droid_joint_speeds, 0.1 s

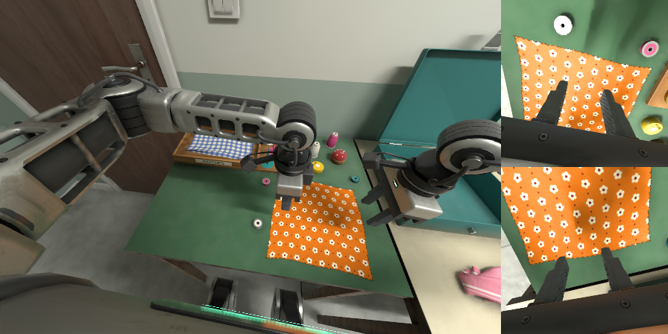R joints 111 68 -124 129 -90 69 -29, 332 -242 874, 1 10 -99, 100 -5 0, 45. L joints 83 12 -91 105 -98 84 1, 342 -46 871, -1 -10 -100, 100 -5 0, 45. Torso joints 371. Base. Head 9 50. Camera 116 12 1240, 64 10 -76, 15 -99 0

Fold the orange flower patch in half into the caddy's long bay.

[-0.19, -0.06, -0.06, -0.06, -0.18, -0.17, 0.03, 0.59, -0.12, 0.00, -0.12, -0.02, -0.15, -0.11, 0.00, 0.59, -0.001, 0.000, 0.000, 0.00, 0.00, 0.00]
